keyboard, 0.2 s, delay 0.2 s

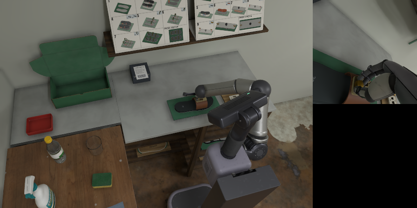R 265 1181 930, 0 100 -1, 25 0 97, 11, tips 13 27 104, 20 50 105, 5 51 104, -8 34 49. Base. Camera 1274, 1 80 60, 100 -2 0

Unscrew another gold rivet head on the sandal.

> d1 q21 x11 ring 0 1 -1
